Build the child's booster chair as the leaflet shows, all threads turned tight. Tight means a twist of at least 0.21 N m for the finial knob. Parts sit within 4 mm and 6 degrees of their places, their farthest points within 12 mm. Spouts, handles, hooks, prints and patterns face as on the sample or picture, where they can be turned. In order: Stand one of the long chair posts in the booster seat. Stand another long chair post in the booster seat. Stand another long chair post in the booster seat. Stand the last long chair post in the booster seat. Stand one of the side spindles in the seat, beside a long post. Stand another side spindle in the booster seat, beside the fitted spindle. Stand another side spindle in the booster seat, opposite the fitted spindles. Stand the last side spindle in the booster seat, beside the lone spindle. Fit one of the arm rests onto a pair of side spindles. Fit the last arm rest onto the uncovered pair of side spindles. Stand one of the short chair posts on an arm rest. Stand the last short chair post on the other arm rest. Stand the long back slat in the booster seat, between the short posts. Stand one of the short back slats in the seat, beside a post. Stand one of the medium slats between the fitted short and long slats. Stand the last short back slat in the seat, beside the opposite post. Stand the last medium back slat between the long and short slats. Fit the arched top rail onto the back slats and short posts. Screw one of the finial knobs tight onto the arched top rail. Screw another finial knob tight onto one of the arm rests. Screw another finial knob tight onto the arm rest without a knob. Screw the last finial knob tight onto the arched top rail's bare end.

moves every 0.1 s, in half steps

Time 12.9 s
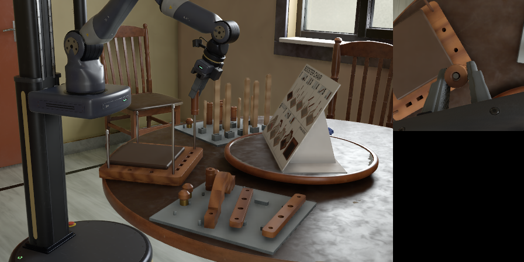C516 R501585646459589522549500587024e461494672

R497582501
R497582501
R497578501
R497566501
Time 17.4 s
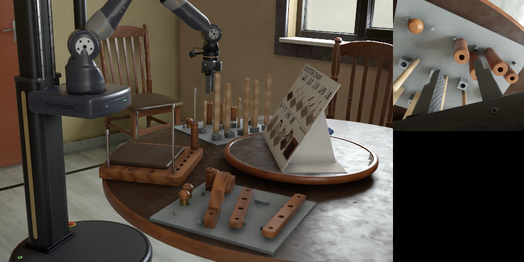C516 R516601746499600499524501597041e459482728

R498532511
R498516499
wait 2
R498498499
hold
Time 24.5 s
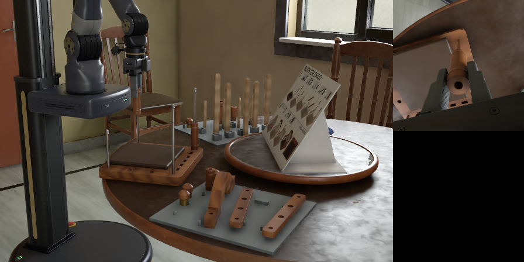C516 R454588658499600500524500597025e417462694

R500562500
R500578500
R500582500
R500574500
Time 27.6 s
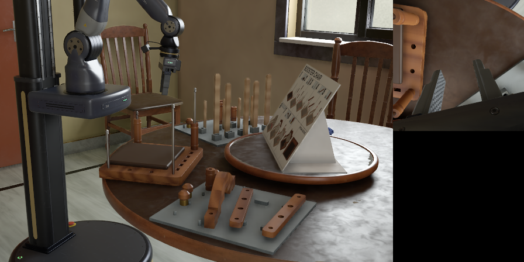C516 R475589686484599496476500597040e432465701

R557514575498464508500
R555514574498464508500
R555514571496464510500
R556512570496464510500
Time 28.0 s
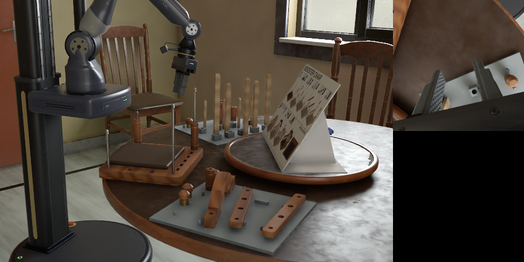C516 R488592702479597488450501587040e444470709

R558512571495464509500
R555512571495464509500
R556512570495464509500
R557512568494464506500
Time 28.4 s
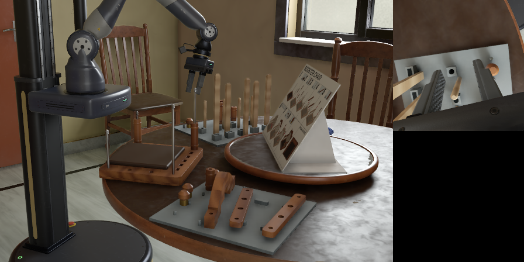C516 R501595717478595477429500570040e455478719

R558512571492464505500
R558510571492464505500
R557510568492464505500
R559512569492464505500
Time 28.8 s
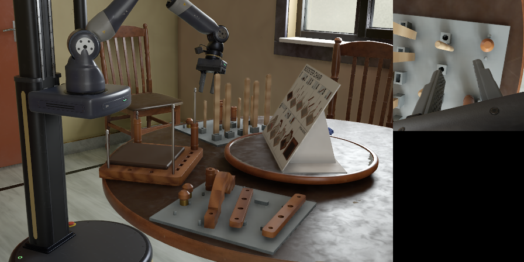C516 R514598733481592466412500548040e463487731

R558514566491466504500
R552516560491468504500
R543518552492472502500
R530520535496482500500
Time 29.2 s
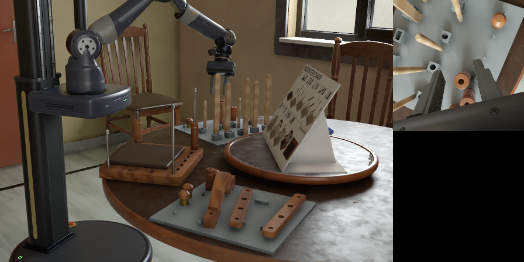C516 R525602746488589456404500527040e469499742

R516520519498490499500
hold
R500502500500498500500
hold
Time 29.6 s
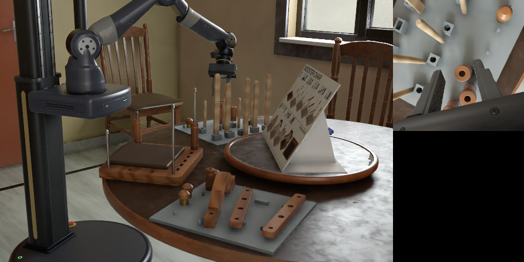C516 R527604747489589455403500524040e471503744

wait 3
R497498498
hold
R497496498
hold
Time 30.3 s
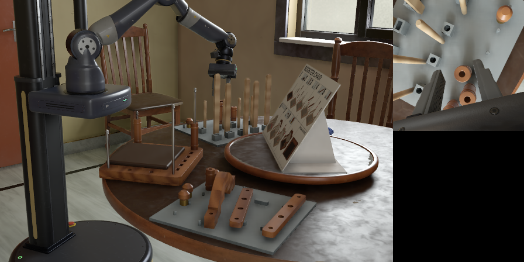C516 R527604747489589455403500524040e471503744

hold
hold
R497516501
R497536501
R498548499
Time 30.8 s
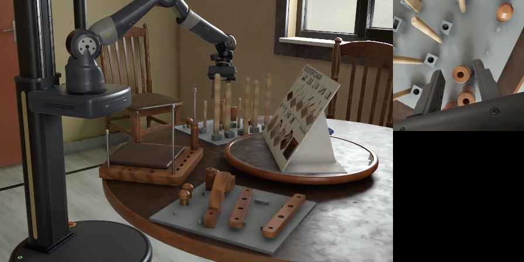C516 R526608747489589455403500524040e472505744

R498550499
R498544499
R498534499
R498516499
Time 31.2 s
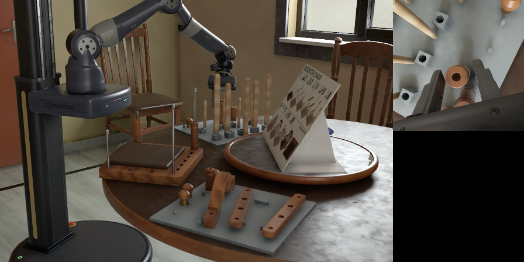C516 R527617747489589455403500524040e474511746

R498504499
R498498499
R498498499500500500460
hold
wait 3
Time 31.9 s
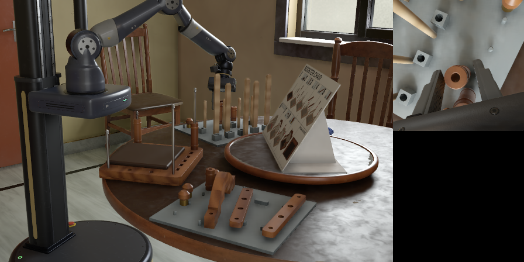C516 R527618747489589455403500524039e475511746

hold
hold
hold
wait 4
R498482499
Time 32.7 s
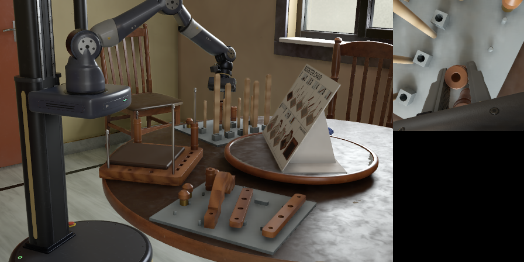C516 R527618747489589455403500524024e475511746

R498460499
R498438499
R498420499
R498404499
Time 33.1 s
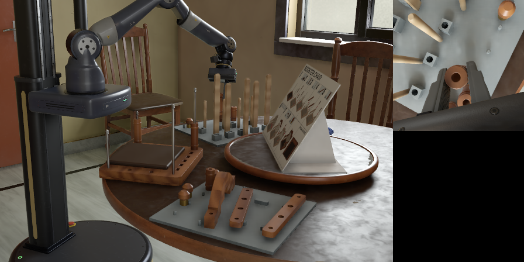C516 R527606747489589455403500524024e471504744

R497392498
R497386498
R497386498
R497388493
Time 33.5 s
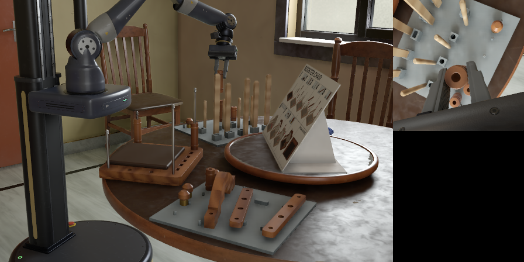C516 R526582747489589455403500524024e464493741

R494392482
R489400460
R485410441
R479432419
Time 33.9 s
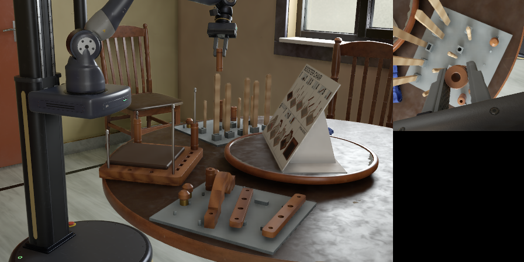C516 R525560739489589455403500524024e457483734

R476454405
R473472394
R474482393
R473486392
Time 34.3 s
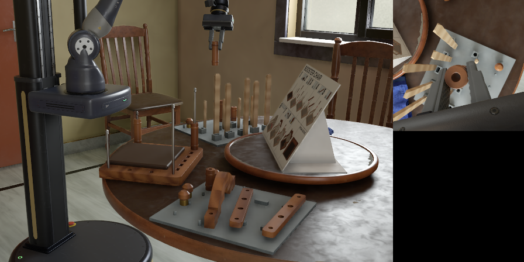C516 R519553718489589455403500524024e449474723

R472486393
R473486392
R474486393
R473486392
